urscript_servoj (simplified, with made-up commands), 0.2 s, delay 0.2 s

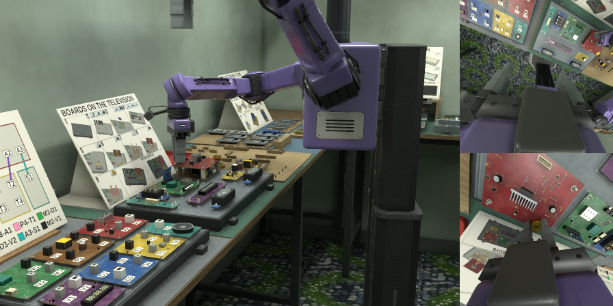R joints 69 43 105 102 -67 -115 -112, 498 -159 893, 0 0 -100, -45 90 0, 21. L joints 153 41 65 93 10 -139 102, 408 195 1287, 0 0 -100, 0 -100 0, 94. Torso joints 749. Base. Camera 133 1513 1275, 12 -97 -21, -99 -13 1
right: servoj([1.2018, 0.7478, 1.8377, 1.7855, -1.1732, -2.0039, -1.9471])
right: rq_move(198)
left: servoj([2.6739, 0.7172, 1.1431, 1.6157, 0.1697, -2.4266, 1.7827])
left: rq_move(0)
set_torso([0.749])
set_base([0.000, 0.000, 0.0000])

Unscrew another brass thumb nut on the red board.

right: servoj([1.1404, 0.7337, 1.9121, 1.7860, -1.1687, -2.0709, -2.6043])
right: rq_move(254)
left: servoj([2.6763, 0.7162, 1.1427, 1.6156, 0.1722, -2.4278, 1.7841])
set_base([0.000, 0.000, -0.0006])
